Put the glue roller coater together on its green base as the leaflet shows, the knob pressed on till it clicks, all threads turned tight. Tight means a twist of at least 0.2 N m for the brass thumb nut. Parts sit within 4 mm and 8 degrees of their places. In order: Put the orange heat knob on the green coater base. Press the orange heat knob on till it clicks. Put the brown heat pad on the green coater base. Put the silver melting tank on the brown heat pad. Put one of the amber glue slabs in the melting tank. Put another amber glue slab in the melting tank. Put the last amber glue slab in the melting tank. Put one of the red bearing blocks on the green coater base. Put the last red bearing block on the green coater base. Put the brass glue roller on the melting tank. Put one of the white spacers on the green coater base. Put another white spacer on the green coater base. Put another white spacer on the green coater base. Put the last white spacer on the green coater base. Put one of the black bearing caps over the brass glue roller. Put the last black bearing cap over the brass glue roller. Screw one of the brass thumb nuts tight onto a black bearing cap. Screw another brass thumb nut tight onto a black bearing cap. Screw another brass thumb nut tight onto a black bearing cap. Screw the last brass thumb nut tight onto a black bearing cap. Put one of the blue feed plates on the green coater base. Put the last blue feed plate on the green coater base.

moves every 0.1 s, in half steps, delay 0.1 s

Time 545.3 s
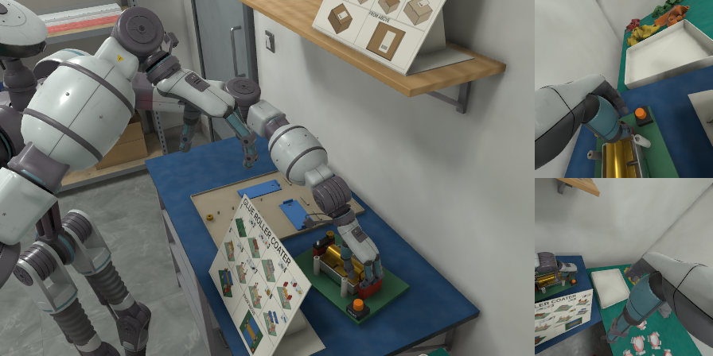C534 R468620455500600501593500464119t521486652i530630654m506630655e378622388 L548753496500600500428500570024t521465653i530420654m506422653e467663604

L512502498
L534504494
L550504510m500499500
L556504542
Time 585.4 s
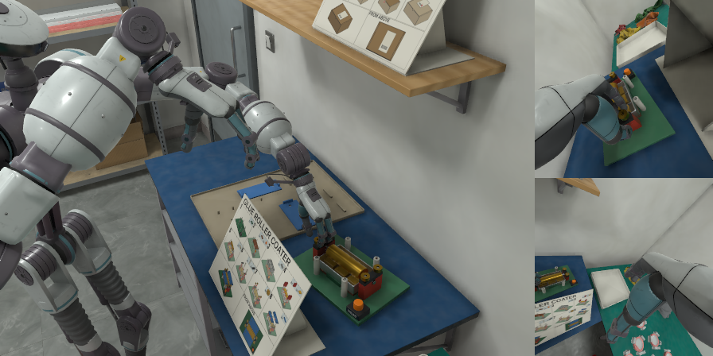C534 R469620455500600501593500464119t521486652i530630654m506630655e378622388 L520753542501600499438501579034t521467653i530412655m504412656e444668656

L500504452t501492498i500507498m502509497
L546498486t500493499i500505499m501506499
L570500521t500496499
L562502550t499507502i500497501m500499501
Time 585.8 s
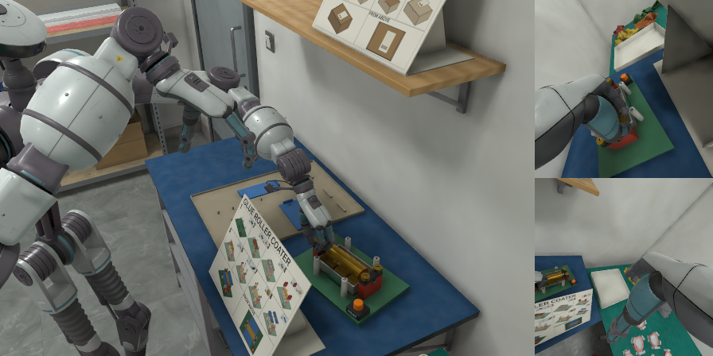C534 R468620455500600501593500464119t521486652i530630654m506630655e378622388 L522754535500600500439500579018t526460652i529423653m506420654e447670650

L544502568t492505501m500499501
L508504560t486501501
L462506522t491497499e480486532
L434504481t496498500
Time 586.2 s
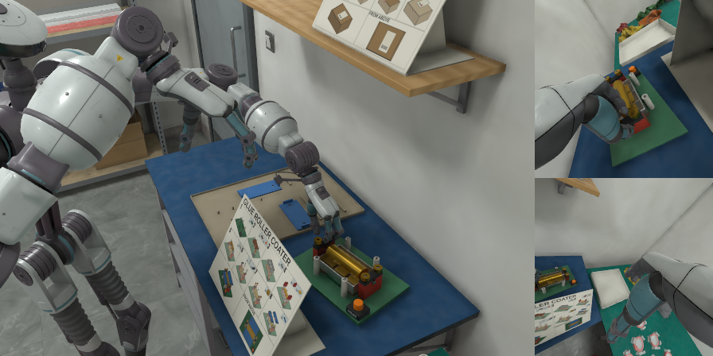C534 R468620455500600501593500464119t521486652i530630654m506630655e377622388 L526754545500600499438501579028t524467654i529419654m506417655e445668653

L428500449t498498500
L446504438t501499500i502512498
L486502446m501508498
L538498480i500501500m500506498
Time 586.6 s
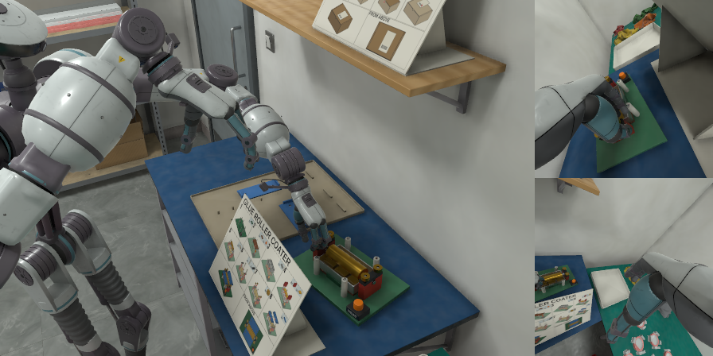C534 R468620455500600501593500464119t521486652i530630654m506630655e378622388 L517754536501600500438501579026t521465653i530420654m506417655e445669654

L568500514m500501500
L566504546
L548504564m500499500e494486520
L512504556t492492499e484484532
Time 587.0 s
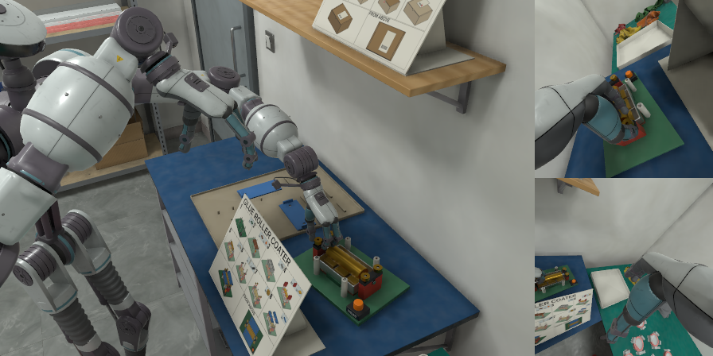C534 R468620455500600501593500464119t521486652i530630654m506630655e377622388 L527753540500600500438500579031t527471654i530420654m506420655e447670649

L464504526500500500500t496496499e478490536
L436498488t499499500e484496524
L426500457
L442504440i501510498
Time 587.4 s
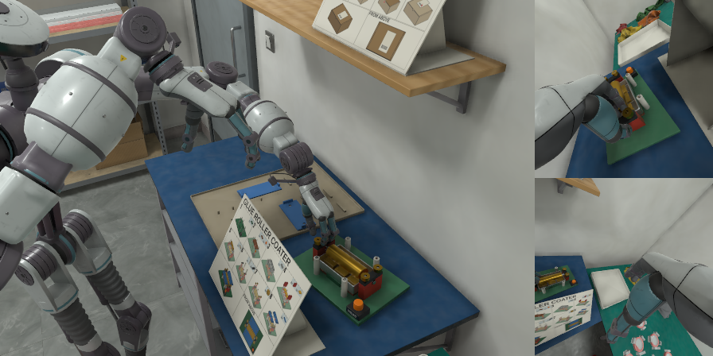C534 R469620455500600501593500464119t521486652i530630654m506630655e378622388 L521754543501600499438501578031t521465653i529410656m506417655e444667656

L480504444i501509498m501507498
L528502472i500502500m501508498
L564498506i500499501m500502500
L566502540
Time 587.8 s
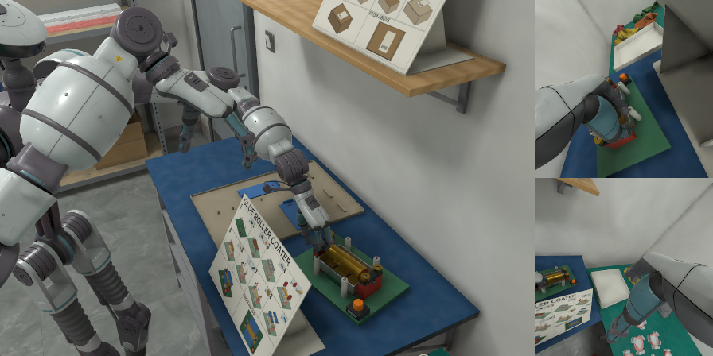C534 R468619455500600501593500464119t521486652i530630654m506630655e378622388 L521754535501600500438500579024t522465654i530421654m506420654e447670650

L552502562i500499500m500499500
L522504562e484484530
L476506536t494495498
L442502496t499498499
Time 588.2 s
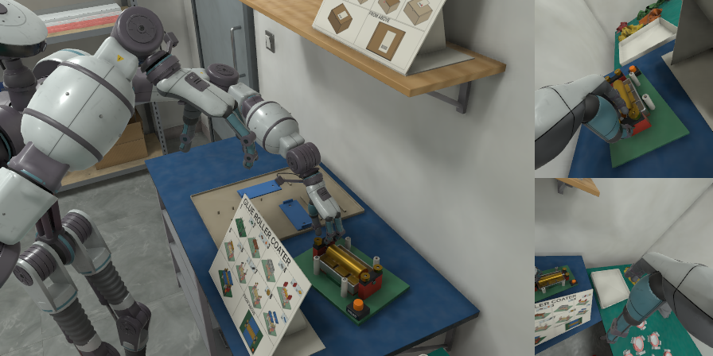C534 R468620455500600501593500464119t521486652i530630654m506630655e377622388 L528754545500600500438500579026t522466654i530419655m506418655e446668652

L428500463
L436502440t501501500i501508498m500504499
L470502442i500511498
L516502466i500503500m501509498
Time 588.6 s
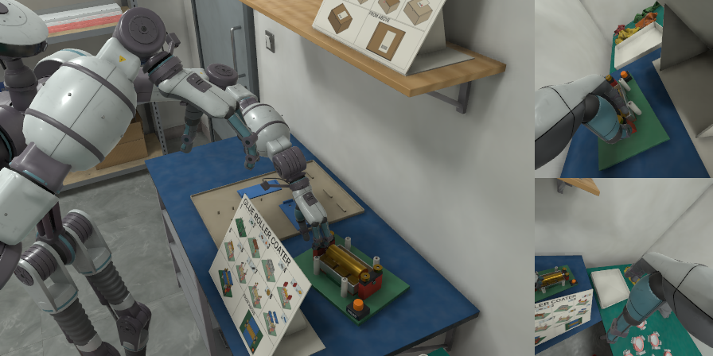C534 R468620455500600501593500464119t521486652i530630654m506630655e378622388 L517754537501600500438501579027t521464653i530419654m506416655e445669654

L558498498i500500501m500502499
L568502532i500498500e510488490
L556504558t498499500i500499500m500499500
L528500562t493494500
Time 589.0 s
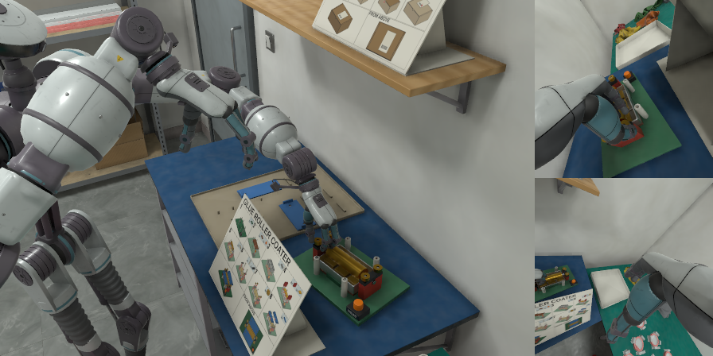C534 R468620455500600501593500464119t521486652i530630654m506630655e377622388 L526754539500600500438500579032t529472654i530420655m506420654e448669649

L484502540t495493499
L444504504t498498500
L430500473t499500500m500502500
L442502452m500504499
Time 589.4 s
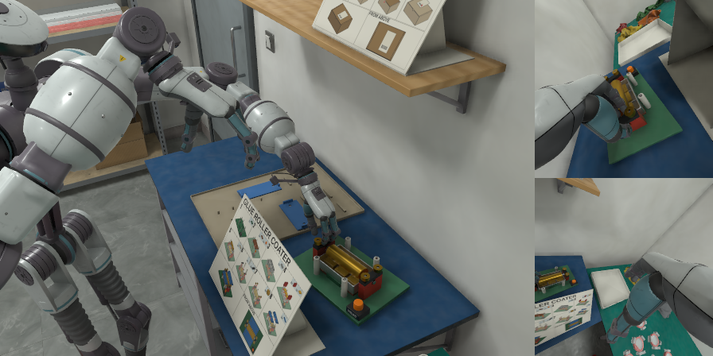C534 R469620455500600501593500464119t521486652i530630654m506630655e378622388 L523754544501600499438501578030t521464653i529409656m506418655e444668655

L474502452i501513498m500502500
L488504466i500505499m501509498
Li500501500m501506498
Li500498500m500501499
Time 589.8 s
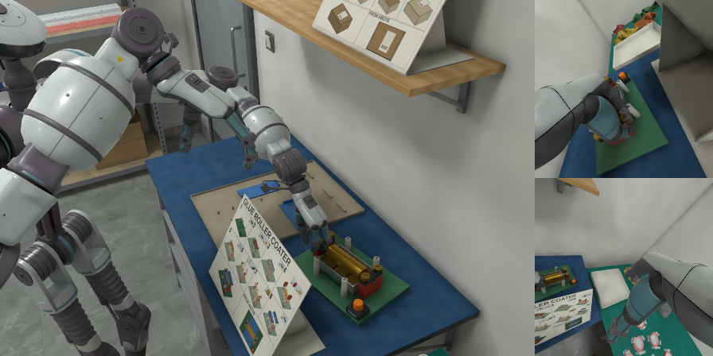C534 R468620455500600501593500464119t521486652i530630654m506630655e377622388 L518754536501600500438500579024t521465653i530421654m506420655e446670652

Lm500499500
Li500499500
hold
hold
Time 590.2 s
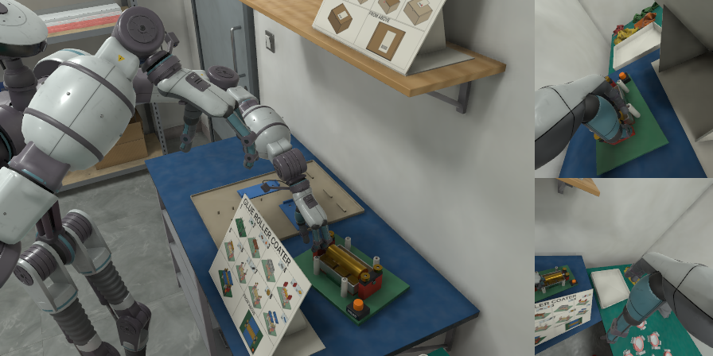C534 R468620455500600501593500464119t521486652i530630654m506630655e378622388 L518754536500600500438500579025t521465653i530419655m506420654e446670652

L500502498
hold
hold
hold
L520498494e512494488
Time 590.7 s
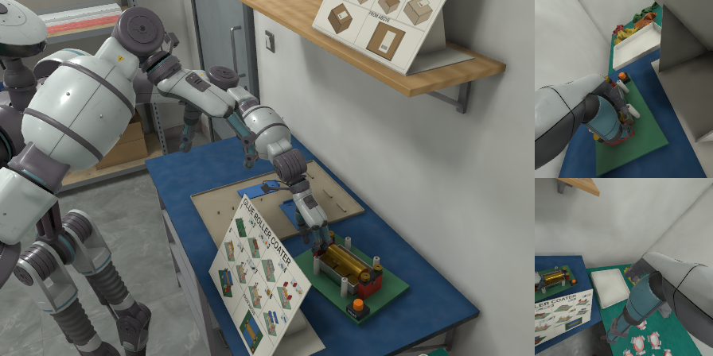C534 R468620455500600501593500464119t521486652i530630654m506630655e378622388 L518755536500600500438500579025t521465653i530419655m506420654e446670652

L542498494
L558500520
L558502552
L532502564t493495499
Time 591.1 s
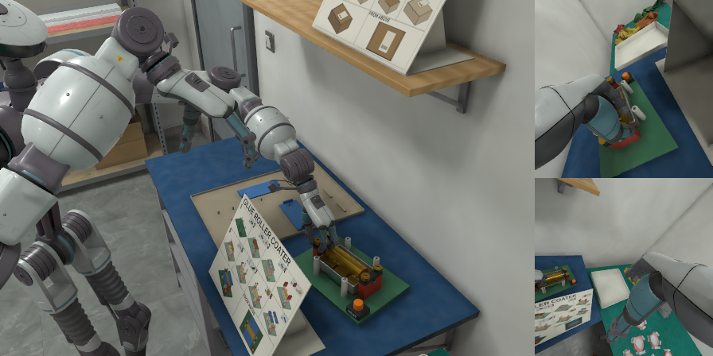C534 R468620455500600501593500464119t521486652i530630654m506630655e378622388 L524754536500600500438500579030t529470654i530419655m506420654e448669649

L490502548t493491498
L448504510t498497499
L430500473t500499500
L432502446t501501500i501506499e504506490
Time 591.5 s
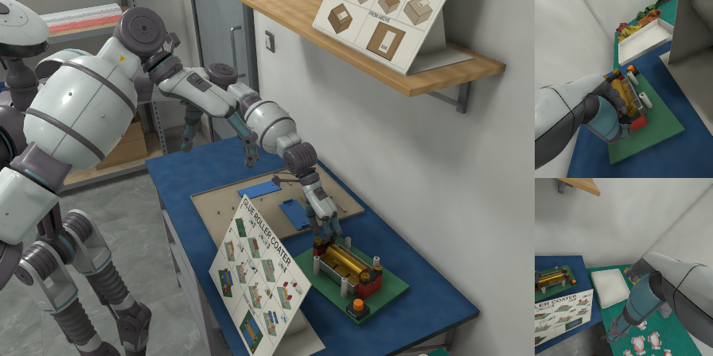C534 R469620455500600501593500464119t521486652i530630654m506630655e378622388 L525754545501600499438501578029t520464653i529414656m506415655e444668655

L460502440502502502500i501513498e516508472
L504502458i500505499m502509498e522508464
L550500490i500501500e520502470
L570502528i500498500m500501500
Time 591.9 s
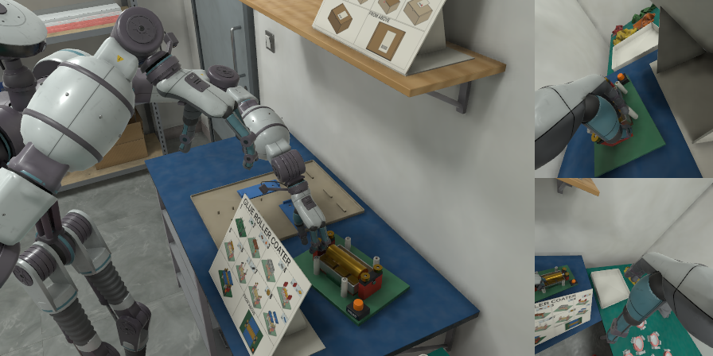C534 R468620455500600501593500464119t521486652i530630654m506630655e377622388 L518754535500600500438500579025t521465653i530421654m506419655e447670651

L564502554
L532500564t493495499m500499500
L490500546t493492498m500499500
L446502508t498498500
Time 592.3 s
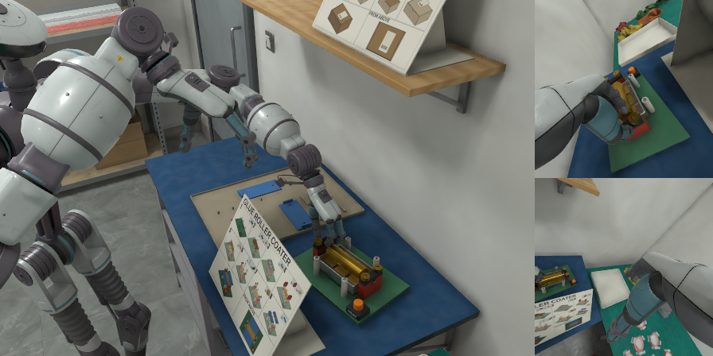C534 R468620455500600501593500464119t521486652i530630654m506630655e378622388 L529754543500600500438500579027t522467653i530419654m506420654e447668651

L428498473t500500501
L434502446t501501500i501507499e504506494
L462502440t501500500i500513498e516510474
L504504456i500505500m501509498e520510466
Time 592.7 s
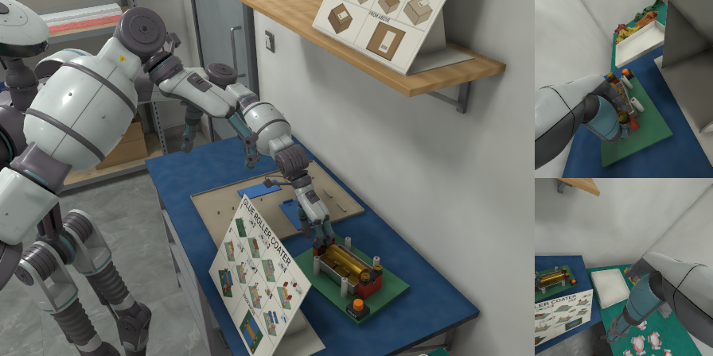C534 R469620455500600501593500464119t521486652i530630654m506630655e378622388 L519754540501600500438501578031t521465653i530416655m505411656e445668655

L552496490i500501500m500504499e518500470
L568500528i500498500m500501500e510494488
L560504554e498492508
L532502564t493496499m500499500e486490526
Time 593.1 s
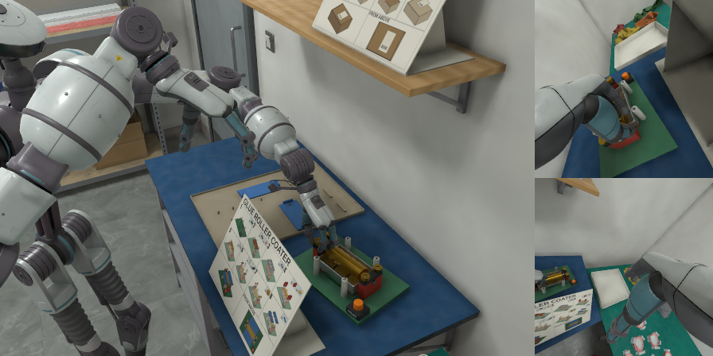C534 R468620455500600501593500464119t521486652i530630654m506630655e377622388 L524754536499600500439500579029t529469654i530420655m506420654e448669649

L492498546t493493498e478488536
L446504508t498498499e480494530
L428502473
L434502446t501501501i501507499m500505499
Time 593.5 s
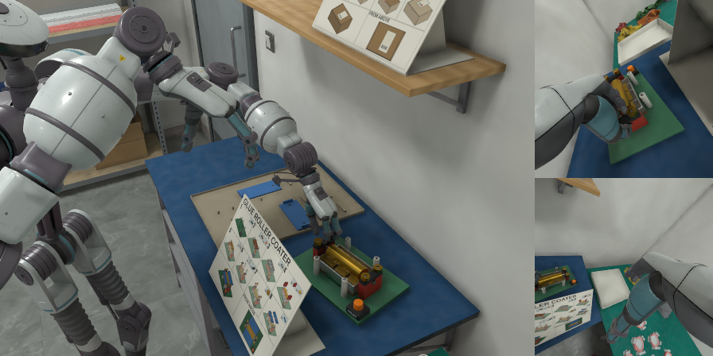C534 R469620455500600501593500464119t521486652i530630654m506630655e378622388 L525754545500600500438501579030t520464653i529413655m506415655e445667655

L462502440i500513498m500503499
L502504456i500505499
L550498490i500501500m501504499
L570498527i500498500m500501500
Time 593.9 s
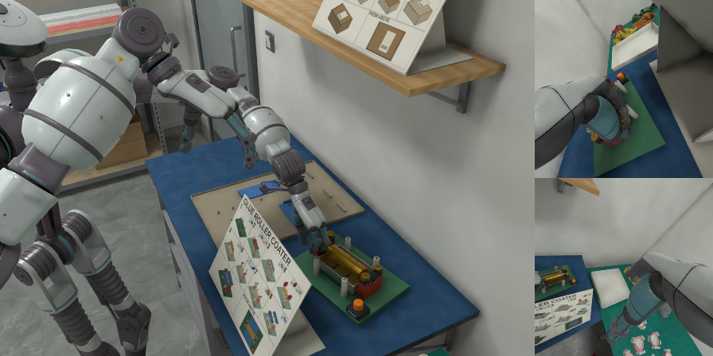C534 R468620455500600501593500464119t521486652i530630654m506630655e378622388 L518755535500600500438500579025t521465654i530421654m505419654e447670651

L562502554m500499500
L532502564t493497499e488484528
L500502556e480482538
L452502510t494497499
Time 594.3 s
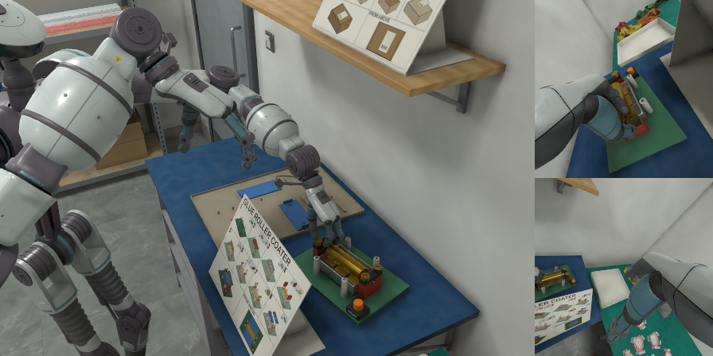C534 R468619454500600501593500464119t521486652i530630654m506630655e377622387 L528754543500600500438500579028t525467654i530419654m506419654e447668652

L430500475t497499499m500502500
L440502450t499500500i501505500m500505499
L464504444i502513499
L500502474i501512498
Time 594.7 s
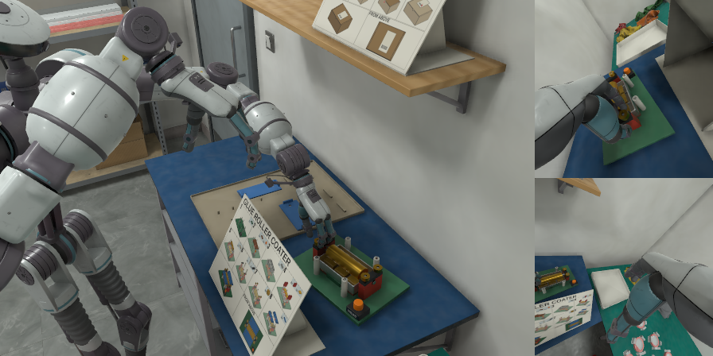C534 R469620456500600501593501464119t521486652i530630654m506630655e378622388 L520754542501600500437501578031t521465653i529411656m504415655e444668655

L528500512i501503499m502506498
L530500522i500499500m501503499
hold
L502502502m500499501
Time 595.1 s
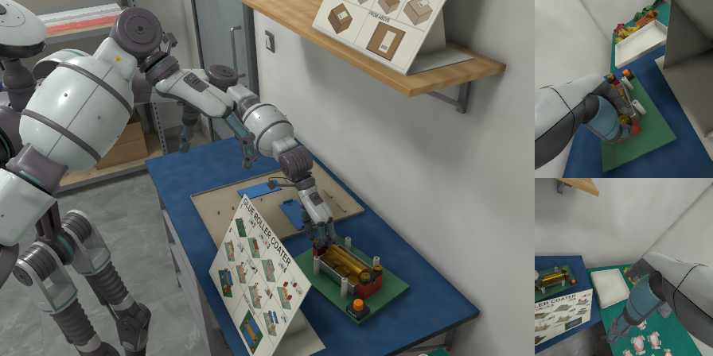C534 R468620455500600501593500464119t521486652i530630654m506630655e377622387 L523754540500600500438500579024t521465653i530421654m506420654e446669652

hold
hold
Li500501500m499499500
Lt500496500i500504500m499504500
